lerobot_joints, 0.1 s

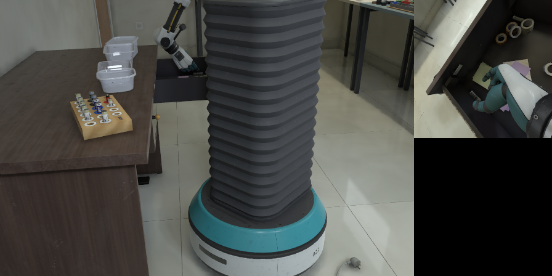R joints -49 49 66 74 -68 -83, -224 -556 654, -81 -24 -53, 13 81 -57, 38, tips 15 11 125, 15 83 125, 6 43 74, -10 40 66, -22 39 60. Torso joints 343. Base. Camera 1106 797 1141, -65 -63 -42, -68 73 -3
{"j1.pos": -48.8, "j2.pos": 49.3, "j3.pos": 66.4, "j4.pos": 73.7, "j5.pos": -68.2, "j6.pos": -83.4, "grip.pos": 39, "thumb_x.pos": 14.9, "thumb_y.pos": 10.5, "thumb_z.pos": 124.5, "index_x.pos": 15.1, "index_y.pos": 83.4, "index_z.pos": 125.3, "middle_x.pos": 5.7, "middle_y.pos": 43.4, "middle_z.pos": 74.0, "ring_x.pos": -9.6, "ring_y.pos": 40.1, "ring_z.pos": 66.5, "little_x.pos": -21.6, "little_y.pos": 38.6, "little_z.pos": 59.8, "t1.pos": 343.3, "forward.pos": 0.0, "left.pos": 0.0, "turn_left.pos": 0.0}

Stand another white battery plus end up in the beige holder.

{"j1.pos": -48.5, "j2.pos": 47.2, "j3.pos": 67.3, "j4.pos": 67.9, "j5.pos": -70.1, "j6.pos": -106.2, "grip.pos": 40, "thumb_x.pos": 14.9, "thumb_y.pos": 10.3, "thumb_z.pos": 124.5, "index_x.pos": 15.1, "index_y.pos": 83.6, "index_z.pos": 125.8, "middle_x.pos": 5.7, "middle_y.pos": 43.4, "middle_z.pos": 74.1, "ring_x.pos": -9.7, "ring_y.pos": 40.1, "ring_z.pos": 66.6, "little_x.pos": -21.5, "little_y.pos": 38.5, "little_z.pos": 59.7, "t1.pos": 343.3, "forward.pos": -0.1, "left.pos": 0.1, "turn_left.pos": 0.0}
